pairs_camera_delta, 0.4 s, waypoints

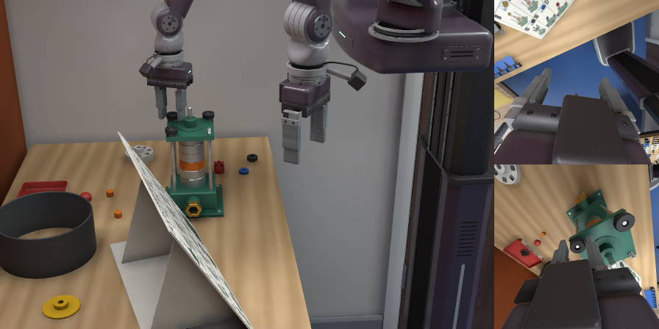R -176 -119 1710, 1 90 44, 96 12 -27, 36. L 103 -34 1298, 1 90 43, 50 -38 78, 94. Base. Camera 855, -1 -90 -44

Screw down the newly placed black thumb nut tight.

R: position x=+0 y=+0 z=+0 rotation rx=-0.7 ry=-46.3 rz=-22.3 | L: position x=+0 y=+0 z=+0 rotation rx=+0.2 ry=-0.3 rz=+0.0 | base forward=+0 left=+0 turn_left=+0.0
